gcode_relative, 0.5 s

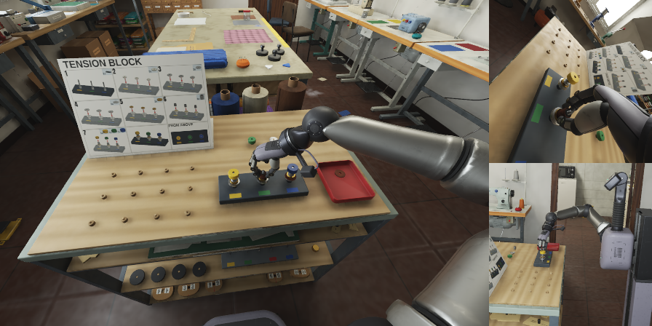R 453 -101 74, 1 2 -100, 41 91 2, 12, tips 13 27 104, 20 52 105, 5 51 104, -8 34 55. Base. Head -7 47. Camera 130 -11 472, 68 -8 -73, -12 -99 0

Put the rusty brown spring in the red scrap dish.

G91 G1 X-0.7 Y-0.2 Z6.0 A0.0 B0.0 C0.0 S0.0
M100 (thumb) 0.0 2.2 -0.5
M100 (index) -0.2 -2.1 -0.8
M100 (middle) 0.0 -1.3 0.0
M100 (ring) 0.0 -0.3 -2.5
